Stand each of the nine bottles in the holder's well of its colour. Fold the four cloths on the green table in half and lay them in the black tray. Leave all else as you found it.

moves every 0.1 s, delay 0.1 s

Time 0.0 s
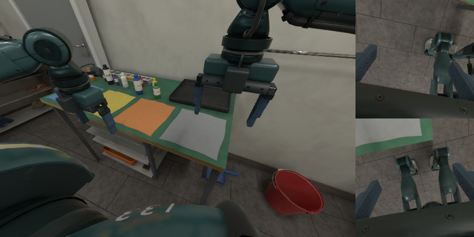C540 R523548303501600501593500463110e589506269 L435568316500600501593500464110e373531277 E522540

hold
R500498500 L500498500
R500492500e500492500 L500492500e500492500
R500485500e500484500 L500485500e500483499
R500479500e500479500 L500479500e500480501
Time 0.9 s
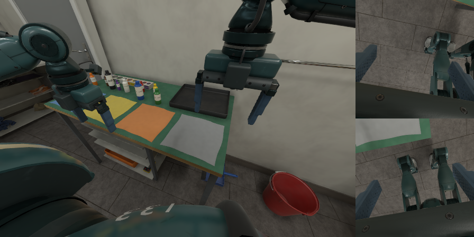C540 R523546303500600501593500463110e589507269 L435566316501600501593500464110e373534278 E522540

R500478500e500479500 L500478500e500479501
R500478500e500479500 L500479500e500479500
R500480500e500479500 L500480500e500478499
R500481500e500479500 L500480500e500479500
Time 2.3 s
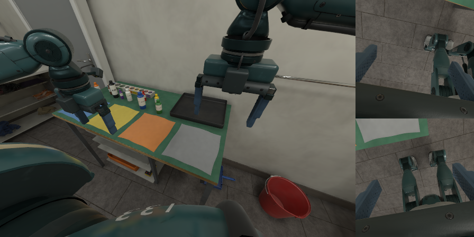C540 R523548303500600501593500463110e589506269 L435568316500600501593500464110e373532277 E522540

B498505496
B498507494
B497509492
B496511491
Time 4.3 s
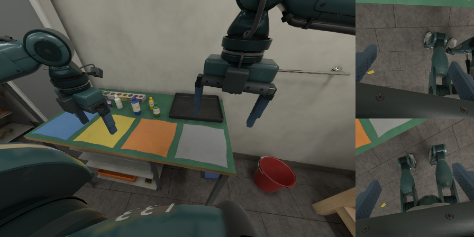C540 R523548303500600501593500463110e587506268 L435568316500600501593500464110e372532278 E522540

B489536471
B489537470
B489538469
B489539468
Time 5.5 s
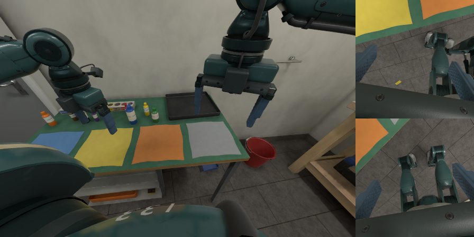C540 R523548303500600501593500463110e589506269 L435568316500600501593500464110e373532277 E522540

B488540467
B489540467
B489540468
B488539468
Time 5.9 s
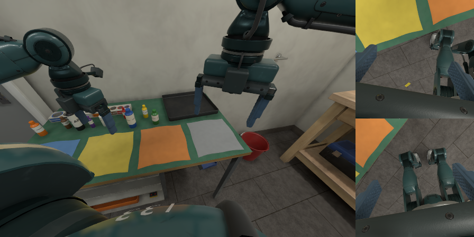C540 R523548303500600501593500463110e589506269 L435568316500600501593500464110e373532277 E522540

B488539468
B489538469
B489537470
B490536471
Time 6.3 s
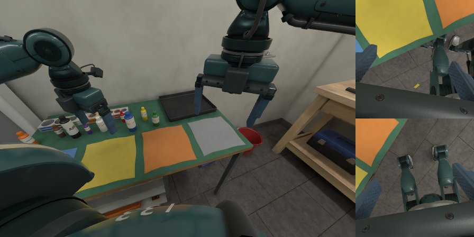C540 R523548303500600501593500463110e589506269 L435568316500600501593500464110e373532277 E522540

B490535471
B490534472
B490533473
B490532474
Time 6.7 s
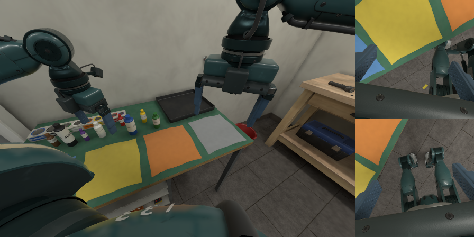C540 R523548303500600501593500463110e589506269 L435568316500600501593500464110e373532277 E522540

B491530475
B491529476
B492527478
B492526479
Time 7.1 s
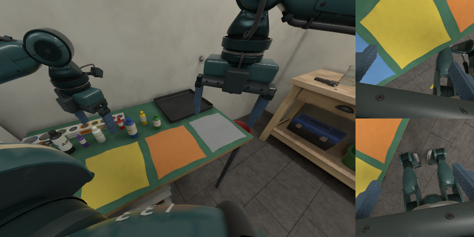C540 R523548303500600501593500463110e589506269 L435568316500600501593500464110e373532277 E522540

B493524480
B493523481
B493521483
B494520484
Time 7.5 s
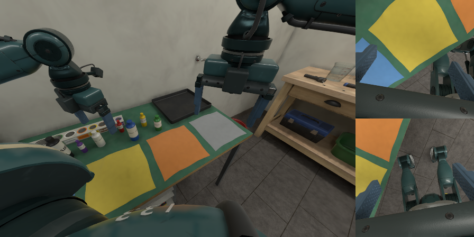C540 R523548303500600501593500463110e589506269 L435568316500600501593500464110e373532277 E522540

B495518485
B495516487
B495513489
B496512490
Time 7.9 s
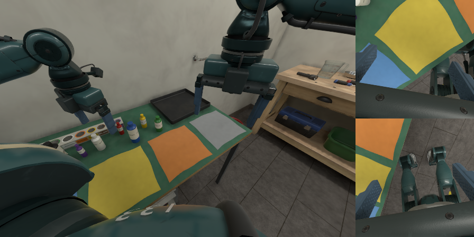C540 R523548303500600501593500463110e589506269 L435568316500600501593500464110e373532277 E522540

B497510492
B498508493
B498506495
B498504497
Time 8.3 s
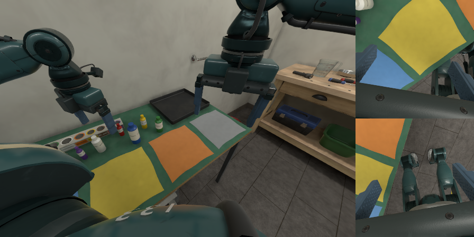C540 R523548303501600501593500463110e589506269 L435568316500600501593500464110e373532277 E522540

hold
hold
hold
hold
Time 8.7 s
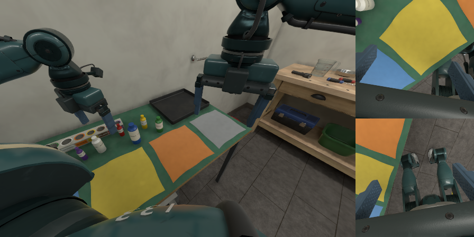C540 R523548303501600501593500463110e589506269 L435568316500600501593500464110e373532277 E522540

hold
E502500
E518501
E548502
E581503
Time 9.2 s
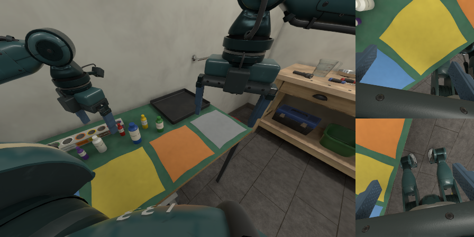C540 R524548303500600501592500461110e590506267 L437568317500600501593500462110e374532279 E523540

E605503
E613503
E602503
E574502
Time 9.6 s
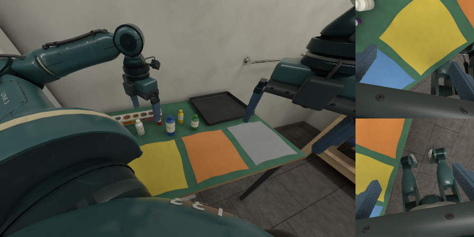C540 R551548287501600500570500429110e598506229 L476568334501600501571500429110e404531323 E545541

hold
hold
hold
hold
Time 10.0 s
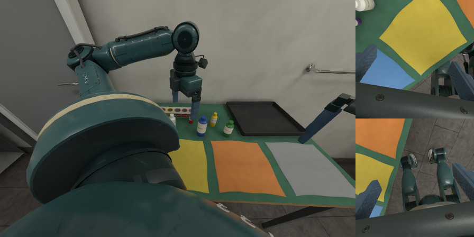C541 R564547271501600500550500414110e595506204 L503568336501600500551500414110e430531343 E560541

hold
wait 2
L497500501500498500500
L493500502500496500500
L487500504500493500500
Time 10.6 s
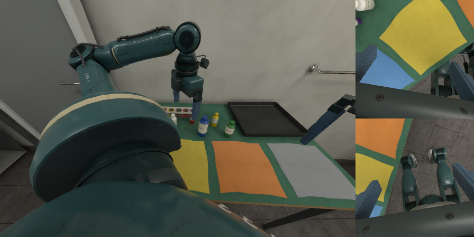C541 R565547271501600500550500413110e595506203 L504568336501600500551500414110e430530343 E560541

L482501506500490500500
L477501507500488500500
L474501508500486500500
L472500508500485500500
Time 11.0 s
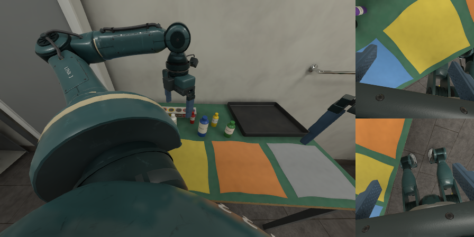C541 R565547271501600500550500413110e595506203 L496568338501600500563500422110e421521333 E560541

L472500508500484500500
L472501509500484500500
L471501509500484501500
L471501509500485501500
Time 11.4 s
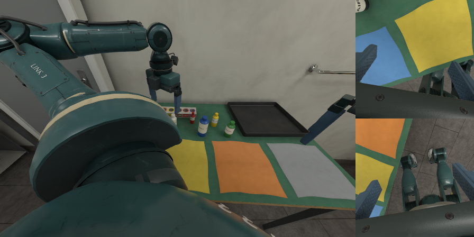C541 R565547271501600500550500413110e595506203 L484568342501600500579499439110e412516318 E560541

L472501509500485500500
L472501509500484500500e489501477
L472501509500484501500e488511483
L471501510500485501500e489510483
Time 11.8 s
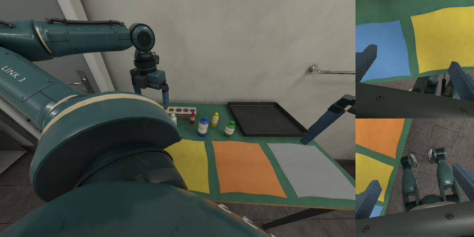C541 R565547271501600500550500413110e595506203 L471569346501600500592499460110e406514307 E560541

L471501509500485500500e491510484
L472501509501485501500e491512486
L473501508500485501500e493509487
L476501508500486500500
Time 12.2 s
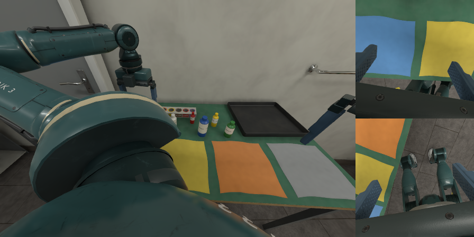C541 R565547271501600500550500413110e595506203 L459569350500600500598500482110e402520300 E560541

L480500506500489500500
L486500504500493501500
L491500503500495501500
hold
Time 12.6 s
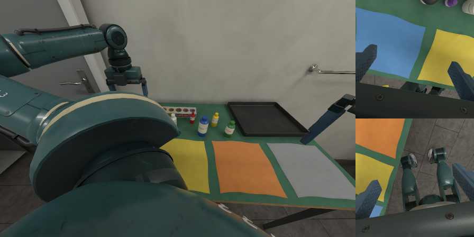C541 R565547271501600500550500413110e595506203 L450570353500600500600500499110e401520296 E560541

hold
L500500500
hold
L500501500500500500496
L501502503
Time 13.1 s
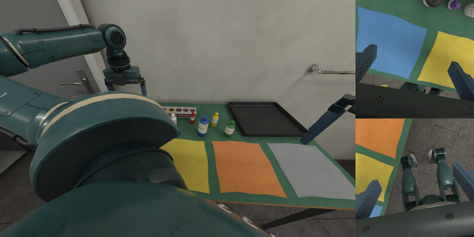C541 R565547271501600500550500413110e595506203 L449570353500600500600500501110e401520295 E560541

L502505507500500500490
L503509514
L505513520500500500485
L506518525
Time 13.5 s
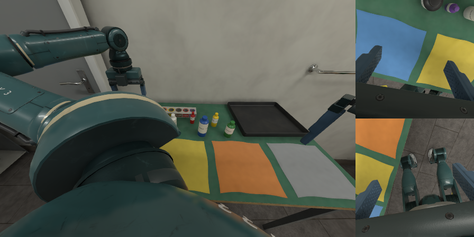C541 R565547271501600500550500413110e595506203 L449572356500600500600500501097e401520298 E560541

L507521529500500500481
L507521530
L507521528501500500486
L505521523
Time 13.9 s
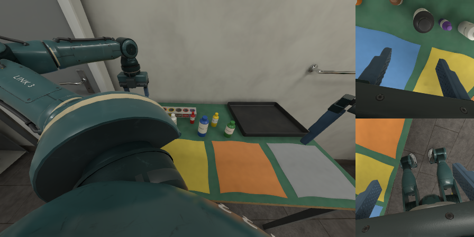C541 R565547271501600500550500413110e595506203 L452580368500600499600500501069e405522310 E560541

L504520517501500500496
L502517510
L501514504
L500509501
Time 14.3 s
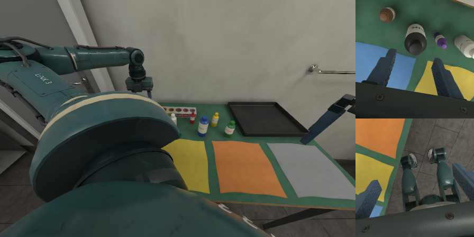C541 R565547271501600500550500413110e595506203 L454589376500600500600500501056e408524317 E560541

L500505500
L500503500
hold
hold
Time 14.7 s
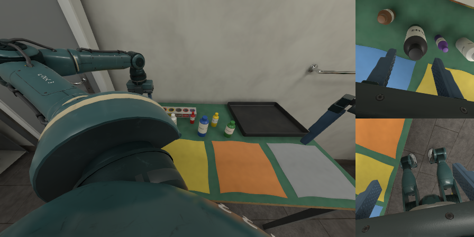C541 R565547271501600500550500413110e595506203 L454592376500600500600500501056e408524318 E560541

hold
L500501500500500500497
L500504500
L500508500500500500495
L500511500500500500489
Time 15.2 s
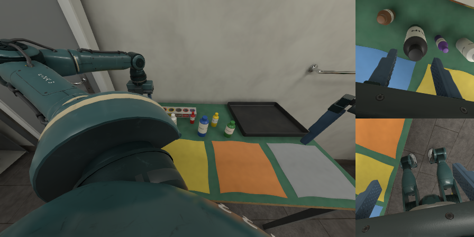C541 R565547271501600500550500413110e595506203 L454593377500600500600500501049e408524318 E560541

L500512500
L501512500
L500509500e500505502
L500505500
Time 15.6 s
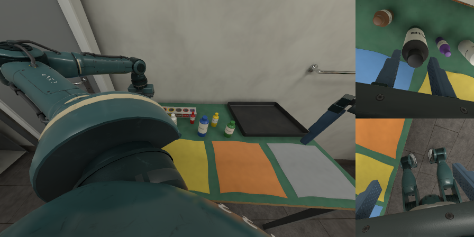C541 R565547271501600500550500413110e595506203 L455598376500600500600500501042e409525319 E560541

L500502500
hold
hold
L500500500499500500460
L500500500499500500460
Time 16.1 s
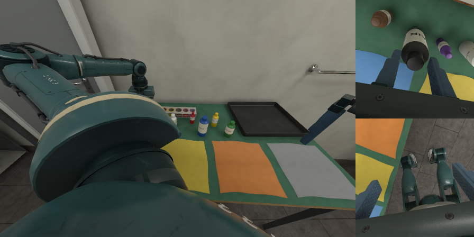C541 R565547271501600500550500413110e595506203 L455599377500600500600500501042e409526319 E560541

L501500500500500500462
hold
L500500500
hold
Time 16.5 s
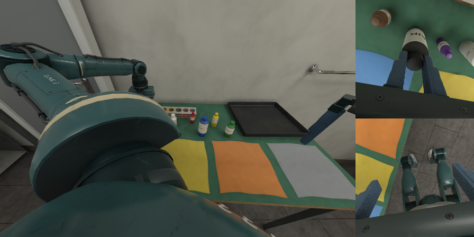C541 R565547271501600500550500413110e595506203 L455599377500600500600500501024e409526319 E560541

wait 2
L500498500
L500495500
L500490500
L500485500
L500480500
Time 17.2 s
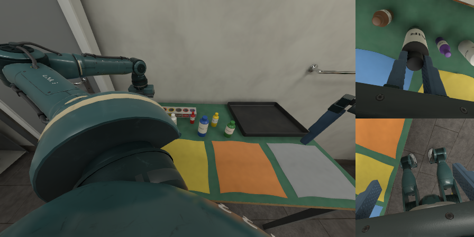C541 R565547271501600500550500413110e595506203 L455597377500600500600500501024e409526319 E560541

L500477501500500499500
L499474503
L498473506
L496474509
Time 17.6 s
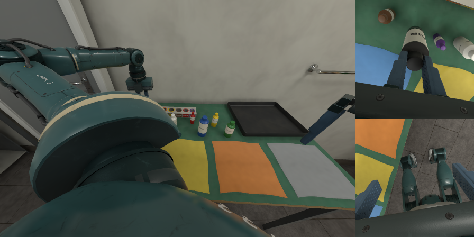C541 R565547271501600500550500413110e595506203 L454586377501600500600499501024e408524318 E560541

L494477512
L491481516
L487486520
L484491523501500500500
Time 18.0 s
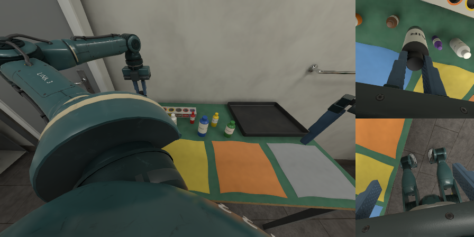C541 R565547271501600500550500413110e595506203 L452577382501600500600499501024e409523319 E560541

L481494525
L479497526
L478500526
L478500527
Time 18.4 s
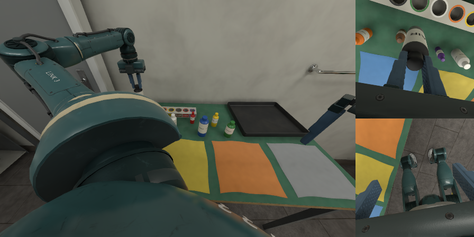C541 R565547271501600500550500413110e595506203 L444574393501600500600499501024e412524324 E560541

L479500526
L481503524
L482506522
L485509518
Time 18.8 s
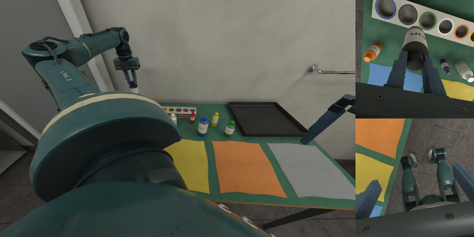C541 R565547271501600500550500413110e595506203 L434575404501600500600499501024e417527331 E560541

L489512514
L493515509
L496516505
L498516502
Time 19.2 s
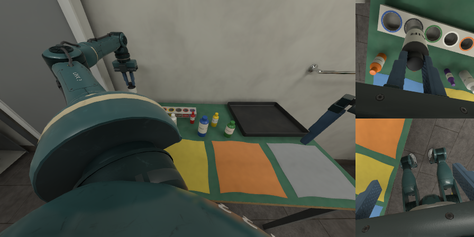C541 R565547271501600500550500413110e595506203 L429581410501600500600499501024e421530335 E560541

L499514501
L500512500
L500509500
L500506500
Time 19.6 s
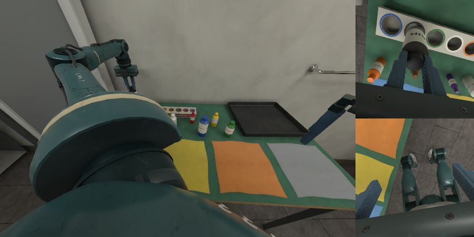C541 R565547271501600500550500413110e595506203 L429587411501600500600499501024e421531336 E560541

L501504500
hold
hold
hold
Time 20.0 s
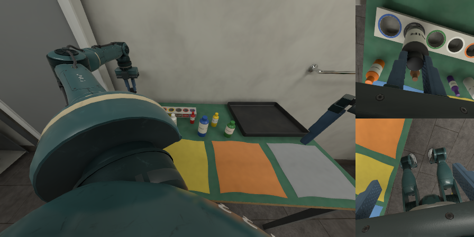C541 R565547271501600500550500413110e595506203 L429589411501600500600499501024e421531336 E560541

L499500500500500501500
L499502500
L500502500500500501500
L500502500
hold
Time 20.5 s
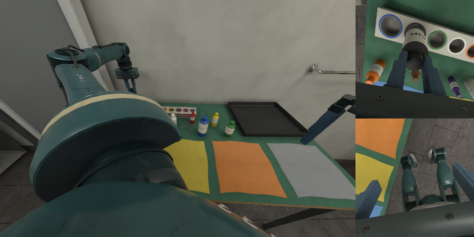C541 R565547271501600500550500413110e595506203 L429590411500600500600500501024e421531336 E560541

hold
hold
L501501500
L501502500
L500503499
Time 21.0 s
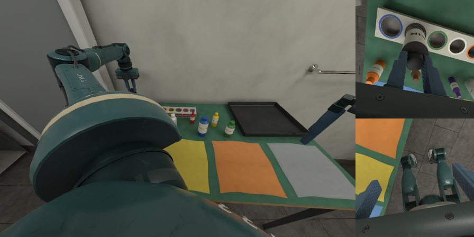C541 R565547271501600500550500413110e595506203 L429590411500600500600500501024e421531336 E560541

L500503499
L500504500
L500504500
hold
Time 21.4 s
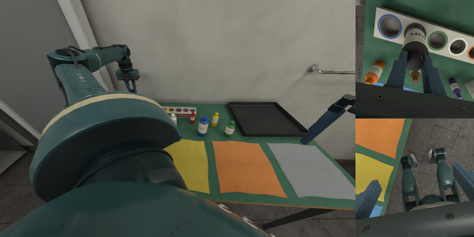C541 R565547271501600500550500413110e595506203 L429592411500600500600500501024e421532336 E560541

L500500500
hold
hold
L500503500
L499506500
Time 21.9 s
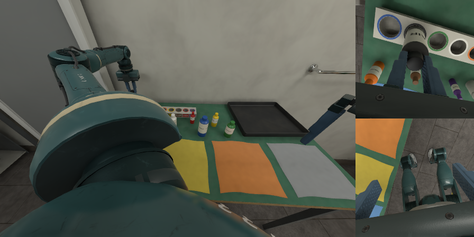C541 R565547271501600500550500413110e595506203 L429593411500600500600500501024e421532336 E560541

L499507500
L500507500
L500507500
L500507500
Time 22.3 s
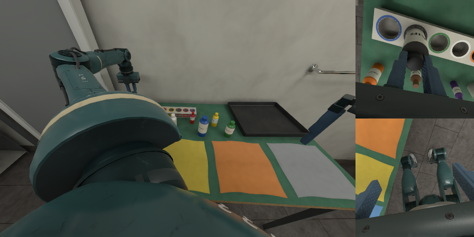C541 R565547271501600500550500413110e595506203 L429596411500600500600500501024e421532336 E560541

L500505500
L500503500
hold
hold
hold
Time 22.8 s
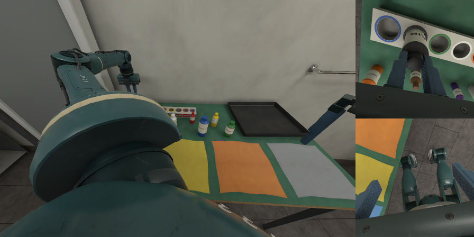C541 R565547271501600500550500413110e595506203 L429598411500600500600500501024e421533337 E560541

L500502500500500501514
hold
hold
hold
hold
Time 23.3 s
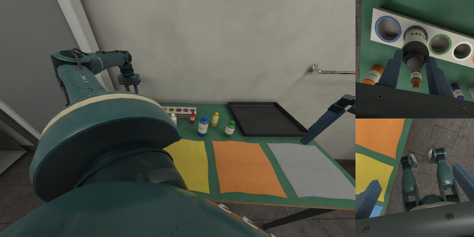C541 R565547271501600500550500413110e595506203 L429598411499600500600501501038e422533336 E560541

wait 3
L500497500
L500494500
L500490500500500499500
L502486499
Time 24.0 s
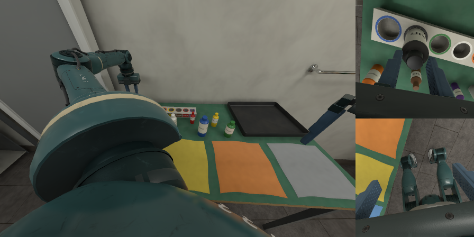C541 R565547271501600500550500413110e595506203 L429597411499600500600501501038e421532336 E560541

L506483497
L512482495
L521485491499501499500
L529491486
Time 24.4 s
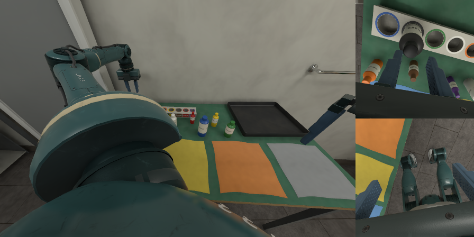C541 R565547271501600500550500413110e595506203 L431590410500600500600500501038e420531335 E560541

L536496483500500500500
L539500481500500500503
L542502481e498501498
L543502481500500499504e500504501
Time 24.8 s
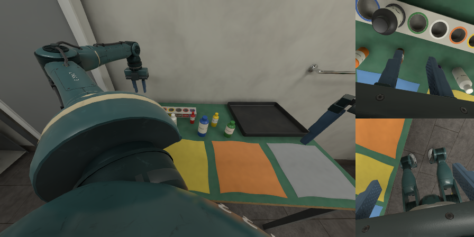C541 R565547271501600500550500413110e595506203 L446587403500600500600500500038e418528333 E560541

L543502480
L542502480499500500500
L542502480
L542503480
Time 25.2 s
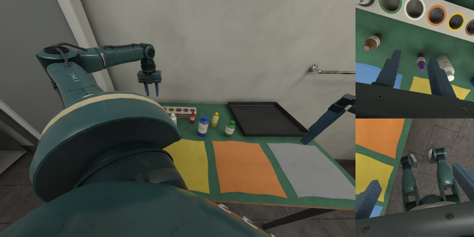C541 R565547271501600500550500413110e595506203 L465588394500600500600500501042e419530334 E560541

L542502480500500500503
L542502480
L542502481
L542502481
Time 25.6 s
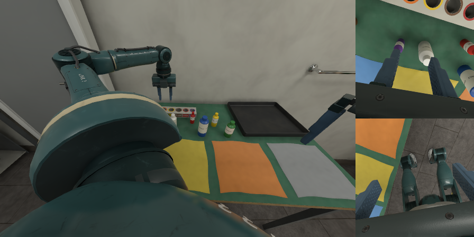C541 R565547271501600500550500413110e595506203 L483589385500600500600500501045e424532339 E560541

L542502480
L543502480
L542502480499500499503
L542503480
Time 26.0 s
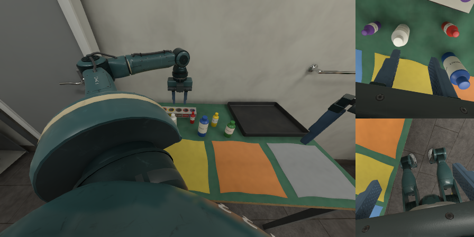C541 R565547271501600500550500413110e595506203 L505590376500600500600500501045e436540348 E560541

L541503481500500500500
L540503481
L536505483e532512511
L531508486
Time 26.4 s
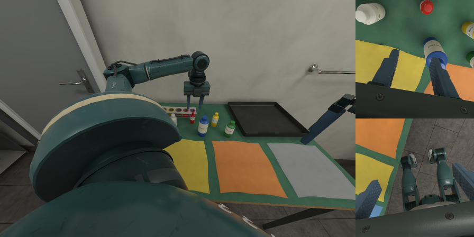C541 R565547271501600500550500413110e595506203 L520591368500600500600500501048e447547352 E560541

L523511490
L515515493
L508516496
L504516498
